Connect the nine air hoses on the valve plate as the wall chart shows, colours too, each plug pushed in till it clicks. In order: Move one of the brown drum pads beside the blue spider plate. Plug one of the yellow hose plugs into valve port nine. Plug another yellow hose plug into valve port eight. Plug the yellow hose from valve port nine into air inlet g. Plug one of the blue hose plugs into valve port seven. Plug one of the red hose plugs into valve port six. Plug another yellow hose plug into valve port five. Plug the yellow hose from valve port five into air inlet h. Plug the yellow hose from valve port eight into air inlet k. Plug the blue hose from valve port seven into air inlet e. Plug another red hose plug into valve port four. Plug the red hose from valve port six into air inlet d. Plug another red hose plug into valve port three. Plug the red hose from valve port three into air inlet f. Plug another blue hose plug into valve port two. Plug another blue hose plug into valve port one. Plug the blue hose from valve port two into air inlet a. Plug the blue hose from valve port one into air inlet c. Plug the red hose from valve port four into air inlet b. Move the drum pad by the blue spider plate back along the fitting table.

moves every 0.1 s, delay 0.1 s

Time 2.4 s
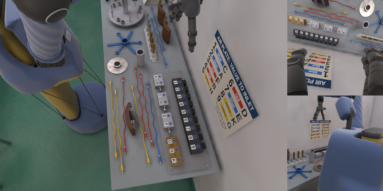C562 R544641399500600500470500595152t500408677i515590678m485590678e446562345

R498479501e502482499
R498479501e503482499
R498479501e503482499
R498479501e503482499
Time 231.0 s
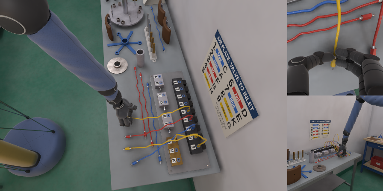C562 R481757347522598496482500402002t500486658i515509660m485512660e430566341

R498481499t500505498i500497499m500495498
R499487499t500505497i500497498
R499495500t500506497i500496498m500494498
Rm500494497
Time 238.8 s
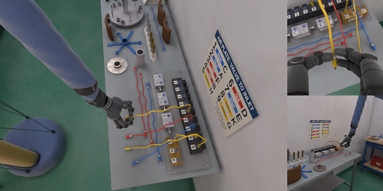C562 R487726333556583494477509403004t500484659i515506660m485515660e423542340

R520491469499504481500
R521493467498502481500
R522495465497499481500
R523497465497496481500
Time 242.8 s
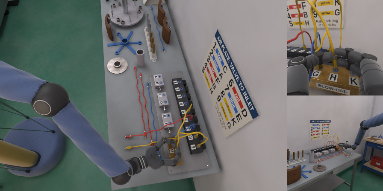C562 R546740298593504537536508407004t500485659i515506661m485515661e419641319

R500500502
R499500502
R498500501
R499500501
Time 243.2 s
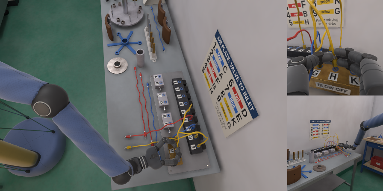C562 R546741298593504537536508407004t500485659i515506661m485515661e419642319

R499500501
R498500501
R498500501m500496498
hold
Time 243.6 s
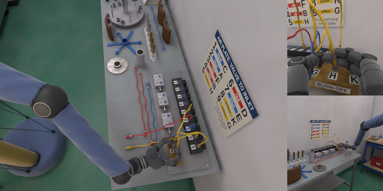C562 R546742298593504537536508407003t500485659i515506661m485515660e418643318

Rt500506497i500494497m500495498
Rt500507496i500494496m500494497
Rt500508496i500493496
R498500501t500510495i500491495m500492496
R498501501t500514492i500488493m500489494
R498503500499500500500t500513492i500489493
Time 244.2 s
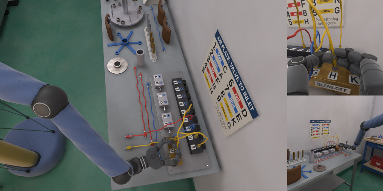C562 R546742298593504537536508407002t500485659i515506661m485514660e418644318

R498506500499500501500t500511494i500491495m500492496
R497508500498500502500t500508496i500493496m500494497
R496508499498500502500t500506497i500495497m500496498
R496509499499500502500t500504498i500496498m500497499
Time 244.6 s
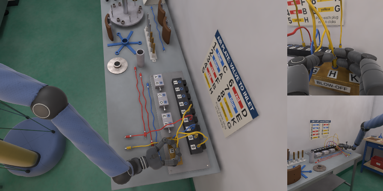C562 R546743298593506537537506407002t500485659i515505661m485514660e418644318

R496509499
R497509499499501501500
R497508499
hold
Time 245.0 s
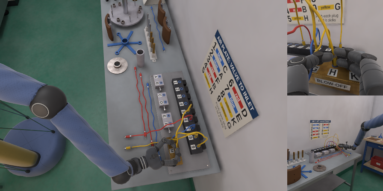C562 R546745298593508536536507407003t500484659i515506662m485514661e418645318

hold
hold
R497501501
R498499501i500495497
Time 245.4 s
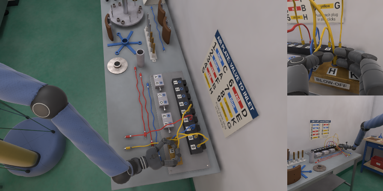C562 R546745298593508536536506407003t500484659i515507662m485514661e418644318

R498499501t500502499i500499498m500499499
Rt500498499i500507498m500503499
Rt500496500i500511498m500505499
Rt500495500i500511499m500505500
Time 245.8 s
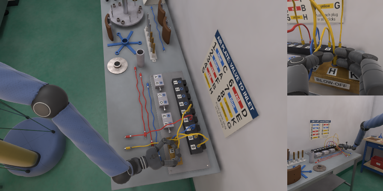C562 R546745298593508536536506407005t500484658i515509661m485514660e418644319

Rm500505501
Rt500497500i500503500
Rm500503501
hold
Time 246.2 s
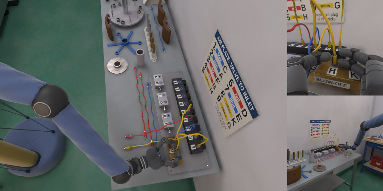C562 R546745298593508536536506407017t500479658i515519660m485519660e418643319

Rt500499501m500502500
hold
Rt500500501
hold
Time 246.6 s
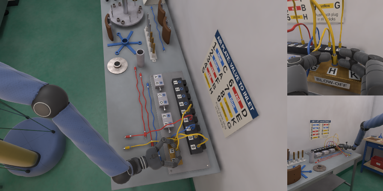C562 R546745298593508536536506407019t500478659i515519660m485520660e418643319

R499496501499499498500t500501500
R499494501498499497500
R499493501497500497500m500499500
R500493502497500497500t500505500i500496500m500496500
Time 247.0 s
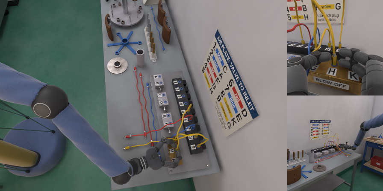C562 R546744298593507537537504407019t500479659i515519660m485521660e418644318

R499494502i500495500m500495500
Rt500505500i500495500m500495500
Rt500504500i500495500m500495500
R499499501i500495500m500495500
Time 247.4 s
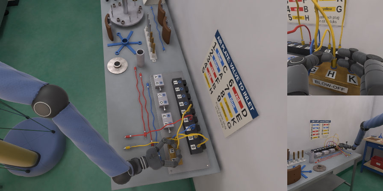C562 R546743298593505537537500407009t500484659i515514660m485516660e418643319

Rt500498499i500495500m500495500
Ri500495500m500500499
Ri500495500m500501499
Ri500495500
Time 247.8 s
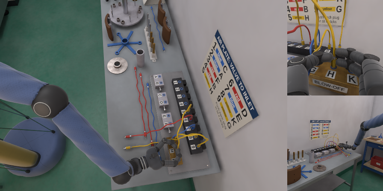C562 R546743298593505537537500407006t500483659i515509660m485512660e418644319

Ri500495500
Rt500504498i500498498m500498499
Rm500497499
hold
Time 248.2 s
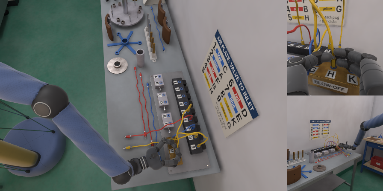C562 R546743298593505537537501407005t500482658i515505661m485514659e418644319

Rt500504499
Rt500504499i500497499m500498500
hold
Rt500505498i500496498m500497499
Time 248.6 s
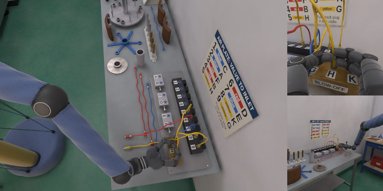C562 R546743298593505537537501407003t500484658i515507660m485512659e418644319

Rt500506498m500496499
Rt500506497i500495497m500496498
Rt500507497
Ri500494497m500495498
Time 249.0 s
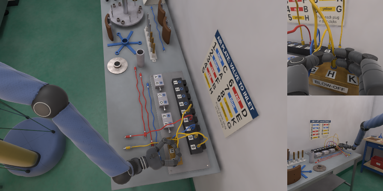C562 R546743298593505537537501407002t500484658i515506660m485512660e418644319

R498500501t500508496
R498502501499500500500i500493497m500494498
R497505501499500501500t500509495i500493496m500494497
R497508500499500502500i500493496m500493497
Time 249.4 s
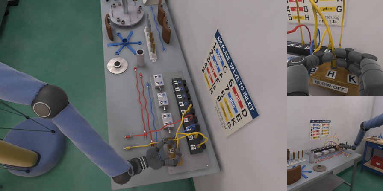C562 R546743298593506537537500407002t500485659i515506660m485512660e418644319

R497510499498500502500t500510495i500493496
R496511499498500502500i500492495m500492496
R496510499t500511494
R496508499m500491496
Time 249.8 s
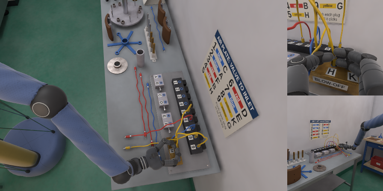C562 R546745298593509537537499407001t500485659i515505660m485512660e418644319

Rt500512494i500491495
Rt500512493m500490495
R496507499
R497503500501500498500t500513492i500490494m500489494
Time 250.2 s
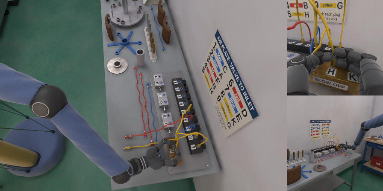C562 R546745298593509537537500407001t500485659i515505660m485512660e418644318

R498498501502500497500
R499497502t500514492m500488494
R498498502500500498500
R498499501t500509494i500496496m500493496e495511500
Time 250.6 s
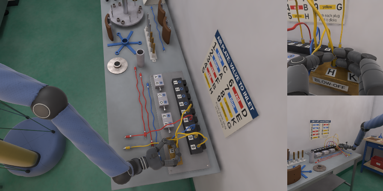C562 R546744298593506537537501407000t500485659i515505660m485512660e417645318

R498500501t500500499i500507499m500502499e495510500
Rt500493500i500515500m500508500e494511497
R498501501t500492500i500515500m500509501
R498500501t500492501i500512500m500508501
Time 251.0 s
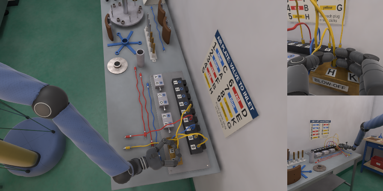C562 R546745298593505537537500407006t500484658i515511660m485514659e417646319

R497497501t500495500i500505500m500503500
R492496499t500497500i500501500m500501500
R486497497t500498500i500499500
R479495494499500503500
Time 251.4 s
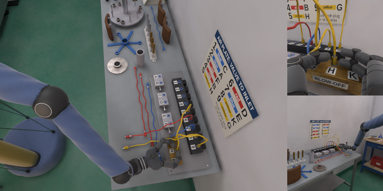C562 R545745298593505537537500407023t500476658i515522660m485521660e417646319

R472493490498500506500t500500501
R467486488496500510500t500502500
R466482488495499512500
R479485493497498508500
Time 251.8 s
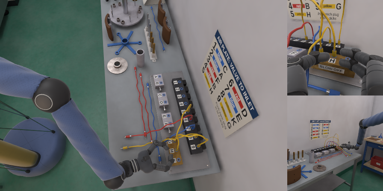C562 R534743293592515535536500407023t500476659i515521660m485521660e422635323

R492495498t500501500
hold
hold
hold
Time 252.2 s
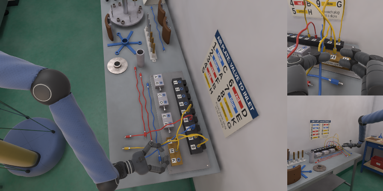C562 R528740291591522536537501407021t500477659i515521660m485521660e425629324

hold
R497497501
R498497500
hold
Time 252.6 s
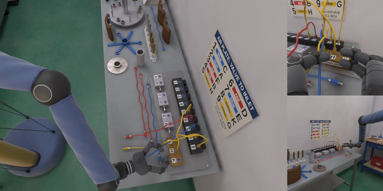C562 R528740291590522536537501407021t500478659i515521660m485521660e425629324

hold
hold
hold
R485488497497503508500
R472479494495506516500
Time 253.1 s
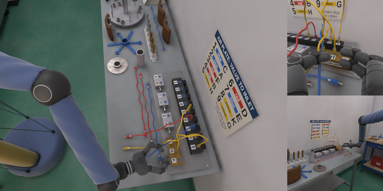C562 R529740291590522536537501407021t500478659i515521660m485521660e425629324

R464476499494506520500
R458483506494506521500
R456488512494505522500
R455492515494505523500
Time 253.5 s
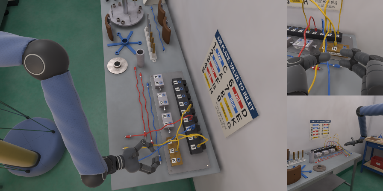C562 R514733290584547525528502404021t500478659i515521660m485521660e431600333

R454495515494505524500
R453498514494504524500
R454501513494504524500
R454504511495504525500
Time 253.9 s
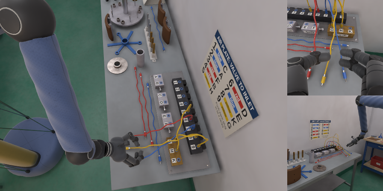C562 R494732296566574514520501402021t500478659i515521660m485521660e431572341

R455507509496504525500
R457510507496504524500
R465517505496504524500
R473523504496504523500
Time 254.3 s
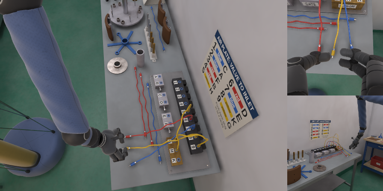C562 R474737301538592506513501401021t500478659i515521660m485521660e429559346

R485528503497504517500
R495527501498503511500
R499516500
R499504499
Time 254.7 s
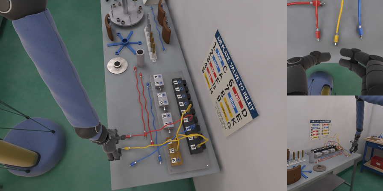C562 R467749302514599501508500400021t500478659i515521660m485521660e430565346

hold
hold
hold
hold
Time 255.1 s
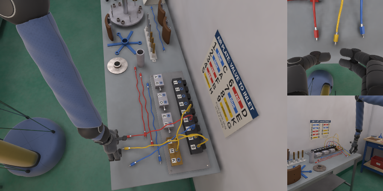C562 R466750302513599501508500400021t500478659i515521660m485521660e430566346

R500500499
R500500499
R500500499
hold
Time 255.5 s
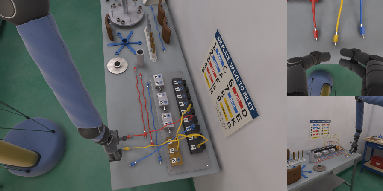C562 R467750302513599501508500400021t500478659i515521660m485521660e430566346

hold
R511504501500501500500
R524509502500502500500
R529512502500503500500
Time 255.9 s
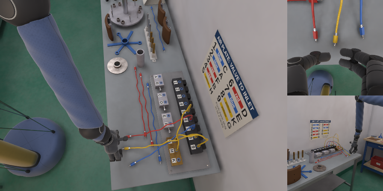C562 R469751302513599501507500400021t500478659i515521660m485521660e431567345

R528512502500503499500
R520511503
R510509502
R504507500
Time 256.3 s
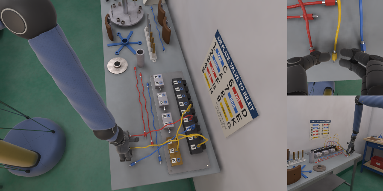C562 R481757303513599501503500400021t500478659i515521660m485521660e432575343

R501508500
R499508500
R499506500
hold
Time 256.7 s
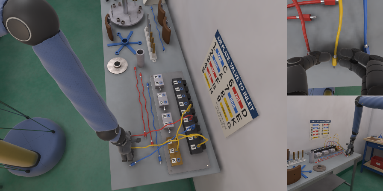C562 R482762303513599500503500400021t500478659i515521660m485521660e432579342

hold
hold
hold
hold
hold
